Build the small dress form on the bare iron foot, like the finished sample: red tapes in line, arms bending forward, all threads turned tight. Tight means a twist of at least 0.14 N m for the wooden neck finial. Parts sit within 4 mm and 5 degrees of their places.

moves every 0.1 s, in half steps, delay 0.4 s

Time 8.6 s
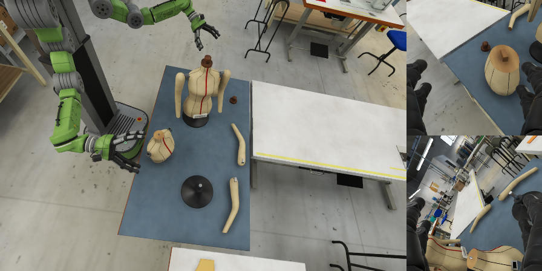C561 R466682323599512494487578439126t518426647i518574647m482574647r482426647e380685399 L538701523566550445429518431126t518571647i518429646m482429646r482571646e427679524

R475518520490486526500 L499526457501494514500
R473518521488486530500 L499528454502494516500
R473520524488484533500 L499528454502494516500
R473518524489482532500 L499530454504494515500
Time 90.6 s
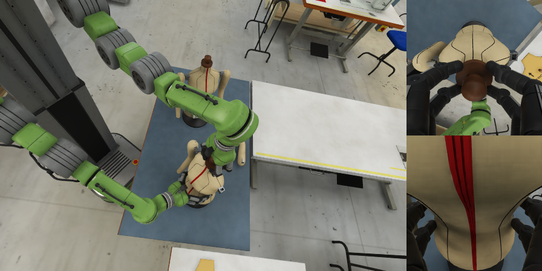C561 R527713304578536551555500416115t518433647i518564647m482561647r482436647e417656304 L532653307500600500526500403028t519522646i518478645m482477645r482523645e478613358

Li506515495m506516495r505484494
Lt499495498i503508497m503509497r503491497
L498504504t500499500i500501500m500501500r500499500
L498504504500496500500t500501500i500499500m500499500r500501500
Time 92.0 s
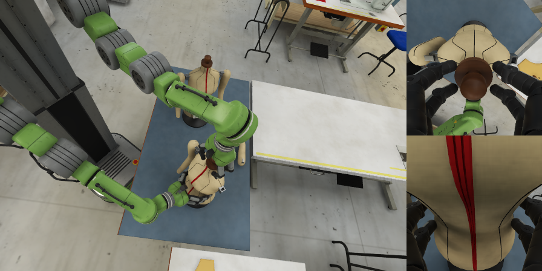C561 R528713304578536551555500416115t518433647i518564647m482561647r482436647e417656304 L531654306500600499562500422049t518533646i518468646m482467646r482533646e477612358

L501498504500398500500e503502498
L500500503500400500500e503502498
L498498504500398500500e502498499
L499500506500398500500e502498499
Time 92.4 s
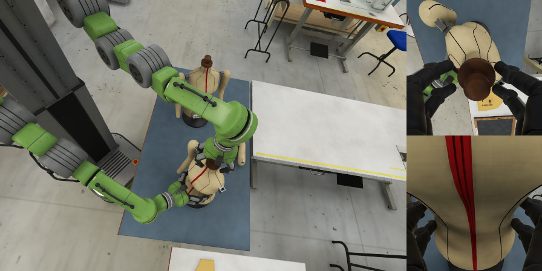C561 R528712304578536551555500416115t518433647i518564647m482561647r482436647e417656304 L531654307499600500599501488053t518534647i518465646m482466647r482535647e476607359

L499500506500398500500e503500498
L499500506498398501500e503498498
L498500504498398501500e503498498
L499500506501398502500e503498498
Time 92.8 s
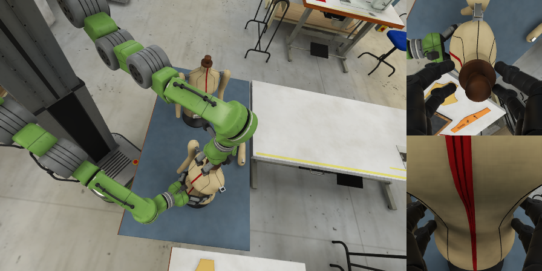C561 R528712304578536551555500416115t518433647i518564647m482561647r482436647e417656304 L531654306500600500579500561052t518534647i518466647m482466647r482534647e476608359

L499500506501400502500e505500496
L501500504500400500500e503500498
L501498504500398500500e502498499
L498498504500398500500e502498499
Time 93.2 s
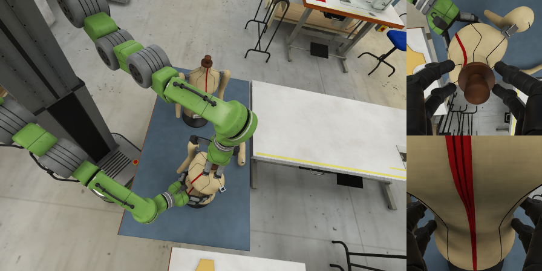C561 R528712304578536551555500416115t518433647i518564647m482561646r482436647e417656304 L531654307500600500512500599052t518534647i518466647m482466647r482534647e476608359

L498500504500398500500e502500499
L499500506500398500500e502500499
L499500506500398500500e503502500
L499500506500398500500e502500499
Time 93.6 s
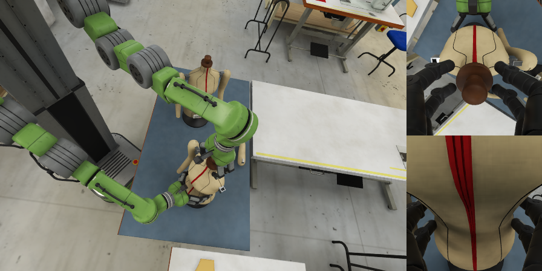C561 R528712304578536551555500416115t518433647i518564647m482561647r482436647e417656304 L531654307500600500439500580052t518534647i518466647m482466647r482534647e477607359

L500500503500398500500e502498499
L500500503500398500500e502498499
Ri500494501m500491502 L499500506500400500500e502502499
L499498506500406500500e503500500
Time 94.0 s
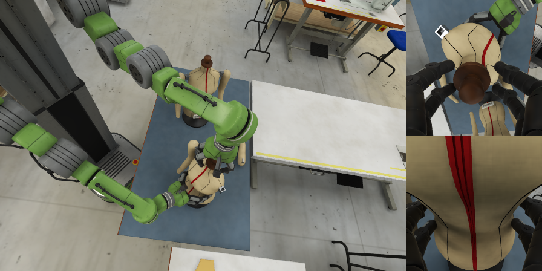C561 R528712304578536551555500416115t518433647i518564647m482561647r482436647e417656304 L531654307500600500401500514052t518534647i518466647m482466647r482534647e476608359

L499498506500422500500
L498500504500442500500t500495500i500505500m500505500r500495500
L500500503500466500500t500489500i500511500m500511500r500489500
L501498504500486500500t500488500i500512500m500512500r500488500e503506498
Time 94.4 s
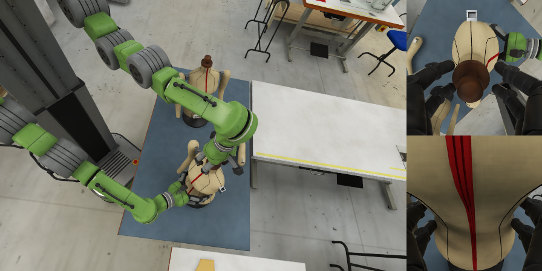C561 R528712304578536551555500416115t518433647i518564647m482561647r482436647e417656304 L531654307500600500419500441052t518534647i518466647m482466647r482534647e476608359

L499500506500500500500t500499499i500502499m500502499r500498499
L498502504500510500500t500499498i500505498m500504498r500496498
L497500502498516501500t500495497i500510496m500509496r500492497
L500500503497528500500
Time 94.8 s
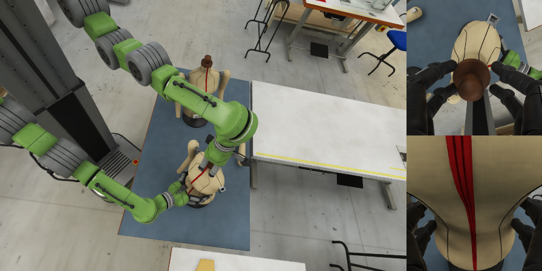C561 R528712304578536551555500416115t518433647i518565646m482561647r482436647e417656304 L531654307500600500447500415040t518527647i518471647m482472647r482528647e476605359

L501500504499550498500t500490498i500513497m500512497r500490497
L498498504500572500500t500491498i500511498m500510498r500491498
L498498504500590500500t500491498i500512497m500511497r500490497
L498498504500598500500t500490498i500515496m500513497r500488497
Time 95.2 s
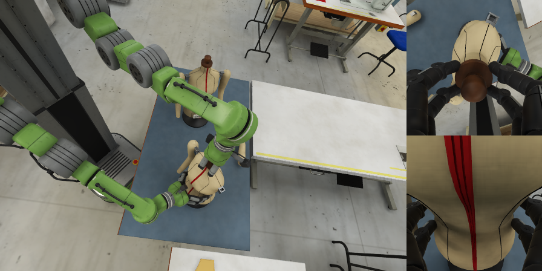C561 R528712304578536551555500416115t518433647i518565646m482561647r482436647e416657304 L531654307499600500440499420035t518526645i518475645m482476645r482523645e476607359

L498500504500602500500t500489497i500517495m500516496r500486496
L500500503500602500500t500488496i500518494m500517495r500485495
L498500504498600501500m500516495e503502498
L498500504498600501500i500517495
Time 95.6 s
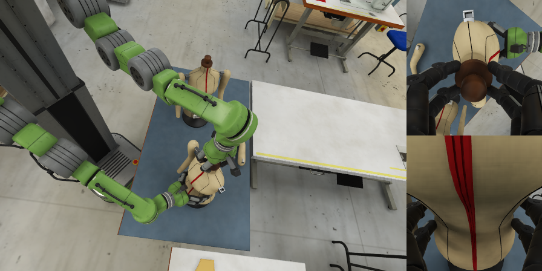C561 R528712304578536551555500416116t518433647i518565646m482561647r482436647e416657304 L531654307500600500406500467033t519524646i518475646m482476645r482522645e477610359

L499500506500602500500e502500499
L500498503499602498500
L500498503498602501500e502498499
L498500504500602500500e502494499
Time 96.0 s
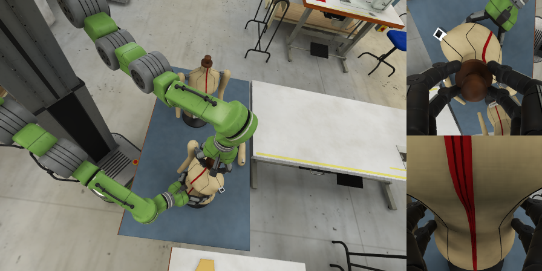C561 R528712304578536551555500416116t518433647i518565646m482561647r482436647e416657304 L531654307499600500410500543031t519523646i518476646m482477646r482522645e477612358

L498500504500600500500e500496500
L498498504500600500500
L499498506498602501500e503500500
L498498504498602501500e501496502
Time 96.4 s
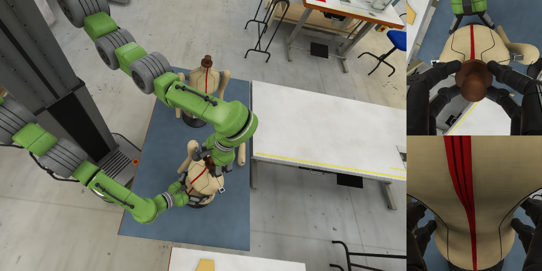C561 R528712304578536551555500416115t518433647i518565646m482561647r482436647e417656304 L531654307500600500466500594031t519523646i518476646m482477646r482522645e478613358

Re504504499 L498500504499602498500e500492500
L498498504499602498500
L498498504500602500500
L501498504500602500500e503498498
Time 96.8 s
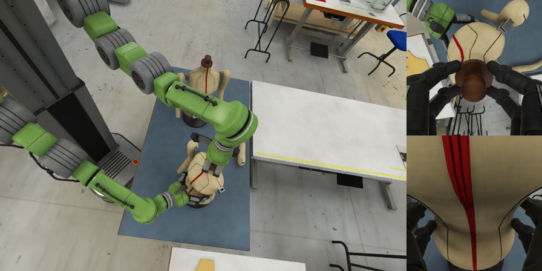C561 R528712304578536551555500416115t518433647i518565646m482561647r482436647e417656304 L531654307499600500541500591031t519523646i518476646m482477646r482522645e478613358

L500498503498602501500
L498498504498602501500e503498500
L499498506500600500500e500496500
L499498506499600498500e500498500
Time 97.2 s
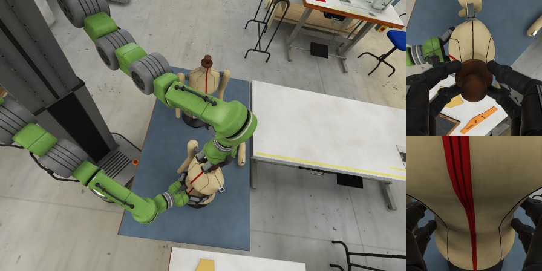C561 R528712304578536551555500416115t518433647i518565646m482561647r482436646e416657305 L531654306500600500593500536031t519523646i518476646m482477646r482522645e477613358

L498498504498602501500
L498498504500602500500t499489497i501517494m501515495r501485494e502498499
L498498504499602498500i501517494m501515495r501485494
L498498504498602501500i501517494m501515495r501485494
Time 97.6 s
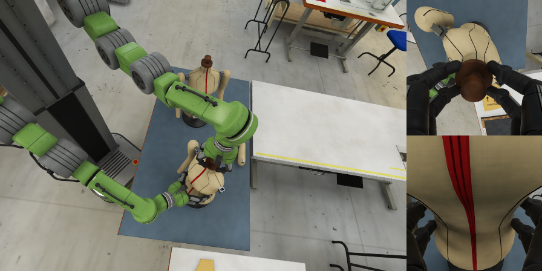C561 R528712304578536551555500416115t518433647i518565646m482561647r482436646e416656304 L532654307500600500592500460031t519523646i518476646m482477646r482522645e478613358

L499498506500602500500i501517494m501515495r501485494
L499498506500582500500i501517494m501515495r501485494
L498498504498542501500i501517494m501515495r501485494
Li501517494m501515495r501485494
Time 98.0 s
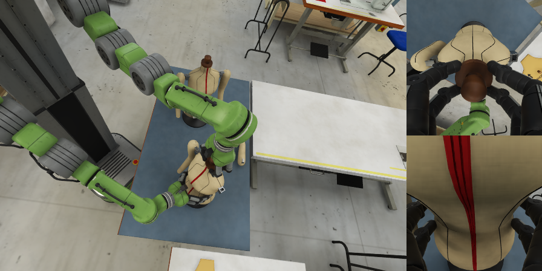C561 R528712304578536551555500416115t518433647i518565646m482561647r482436646e417656304 L531654306500600500537500407031t519523646i518476646m482477646r482522645e477614358

Lt499494498i502511497m502509498r502491497
Li502511497m502509498r502491497
Li502511497m502509498r502490497
Li502511497m502510497r502490497
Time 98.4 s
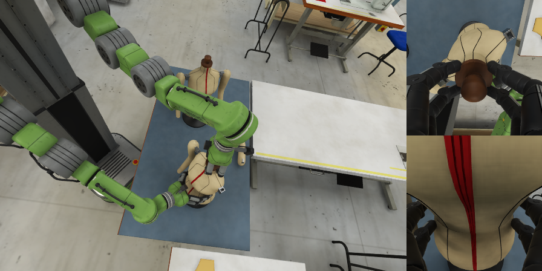C561 R528712304578536551555500416115t518433647i518565646m482561647r482436646e417656304 L532654306500600500490500401032t519523646i518476646m482477646r482522645e478615357

L499496506i502511497m502510497r502490497
Li502511497m502510497r502490497
Li502511497m502510497r502490497
Li502511497m502510497r502490497
Li502511497m502510497r502490497
Lt499494499i501509498m502508498r501492498
L497498505t500498499i501503499m501503499r501497499
Lt500501500i500499500m500499500r500501500
L498500504500494500500t500501500i500499500m500499500r500501500
L498500504500486500500t500502500i500498500m500498500r500502500
L498500504500468500500t500502500i500498500m500498500r500502500
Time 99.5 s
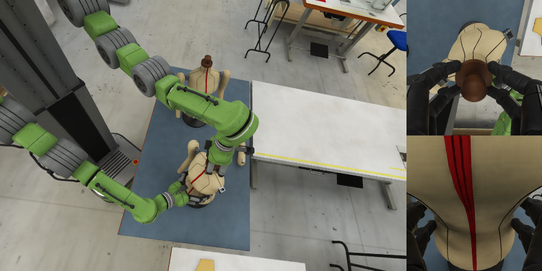C561 R528712304578536551555500416115t518433647i518565646m482561647r482436646e417656304 L532654307499600500490499400033t518524646i518475646m482476646r482523645e478615358

L499500506500446500500t500505500i500495500m500494500r500506500
L499500506500422500500t500507500i500492500m500492500r500510500
L499500506500404500500i500492500m500494500r500509501
L498498504501398502500i500495500r500505501
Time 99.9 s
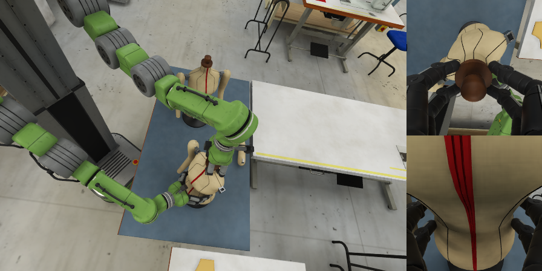C561 R528712304578536551555500416115t518433647i518565646m482561647r482436646e417656304 L532654306500600499499499400037t519526646i518473646m482474646r482524645e478615357

L498500504501396502500i500499500
L498498504500394500500i500501500
L499500506500396500500
L499500506500396500500e501492502
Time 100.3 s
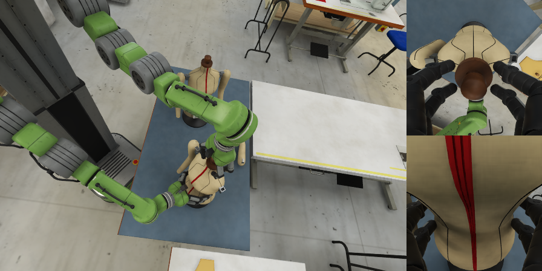C561 R528712304578536551555500416115t518433647i518565646m482561647r482436646e417656304 L532654307500600500565500424052t519533646i518465646m482467646r482534646e477611358

L499498506500396500500e503506498
L498500504500396500500
L499500506500396500500e502494499
L498500504498396501500e504504499
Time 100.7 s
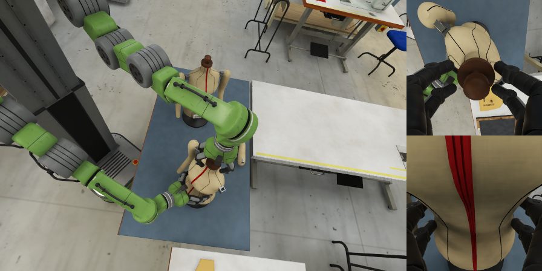C561 R528712304578536551555500416115t518433647i518565646m482561647r482436646e417656304 L532654307500600500599500485052t519533646i518465646m482467646r482534647e477607359

L501500504498396501500e506504498
L501500504501394502500e503498498
L499500506501396502500e503498498
L498498504500396500500e502502499
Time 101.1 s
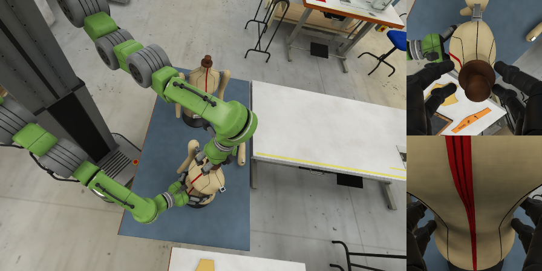C561 R528712304578536551555500416115t518433647i518565646m482561647r482436646e417656304 L531654307500600500580500560052t519533646i518466646m482467646r482534647e476607359

L498498504500394500500e502502499
L498500504500396500500
L499500506500396500500e502494499
L499498506500396500500e504502499
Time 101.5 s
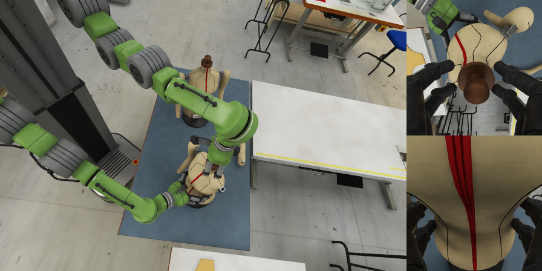C561 R528712304578536551555500416115t518433647i518565646m482561647r482436646e416657304 L532654307499600500512500599052t519533646i518466646m482467646r482534647e477608359

L501500504498394501500e504502499
L500500503498394501500e503500498
L498500504500396500500e503502498
L498498504500396500500e502500499
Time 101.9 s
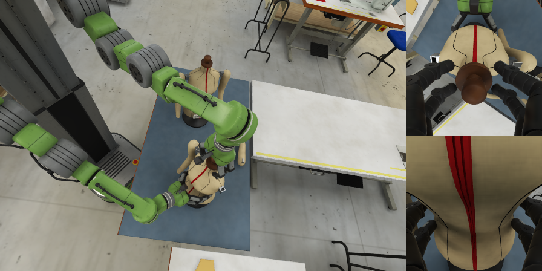C561 R528712304578536551555500416115t518433647i518565646m482561647r482436646e416657305 L531654307500600500437500577052t519533646i518466646m482467646r482534647e476607359

L499500506500396500500e502498499
L499500506500394500500e503500498
L499500506500396500500e503498498
L498500504500412500500e503498498
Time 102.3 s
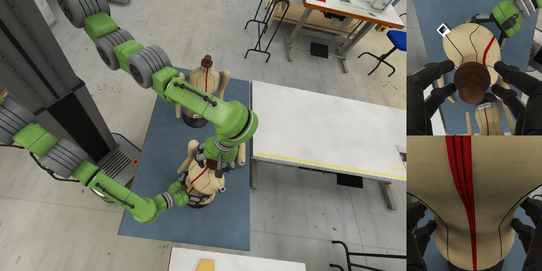C561 R528712304578536551555500416115t518433647i518565646m482561647r482436646e416657305 L531654306500600500400500498052t519533646i518466646m482467646r482534647e477608359

L498500504500430500500t500498500i500502500m500502500r500498500
L498500504500454500500t500493500i500508500m500507500r500492500
L499498506500478500500t500489500i500512500m500512500r500488500
Lt500490500i500512500r500489500
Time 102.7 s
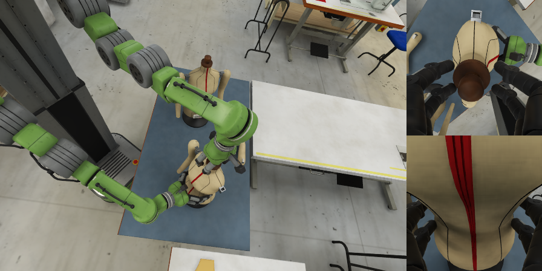C561 R528712304578536551555500416115t518433647i518565646m482561647r482436646e416657305 L532654307500600500424500435052t519533646i518466646m482467646r482534647e476607359

L500500503500504500500t500501500i500503499m500502499r500498499
L500500503500514500500t500499498i500508497m500506497r500494497
L498500504498520501500t500494497i500514495m500511496r500488495
L498500504498540501500e505514496
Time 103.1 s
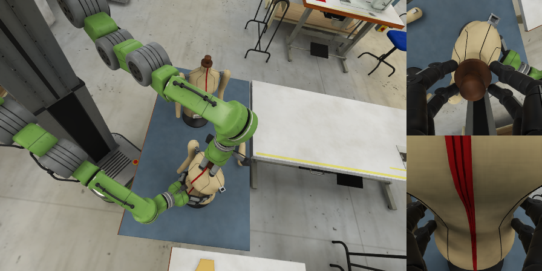C561 R528713304578536551555500416115t518433647i518565646m482561647r482436646e416657305 L532654307500600500446500416038t519525646i518472647m482474646r482526647e476606359

L498498504499562498500t500489498i500517496m500513497r500485496
L498498504499582498500i500517496m500513497r500485496
L498498504500594500500t499488497i500519494m500515495r500483495
L498498504500600500500m500516495
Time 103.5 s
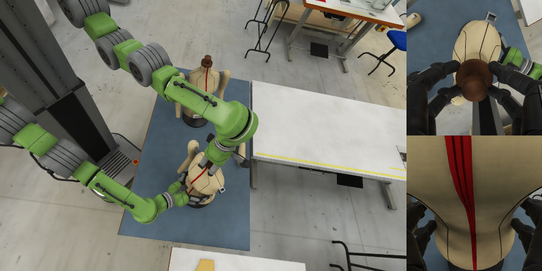C561 R528713304578536551555500416115t518433647i518565646m482561647r482436646e416657305 L532654307499600500436499423035t519525645i518474646m482478645r482523645e476606359

L500498503500602500500
L500498503500602500500
L498498504500602500500e503502498
L498498504500600500500
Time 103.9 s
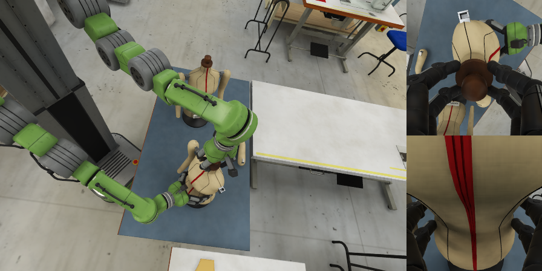C561 R528713304578536551555500416115t518433647i518565646m482561647r482436646e416657305 L532654307500600500403500478033t519523646i518475646m482478645r482522645e477610359

L498498504498600501500e502494499
L498498504498602501500
L498498504499602498500e502500499
L498498504499602498500
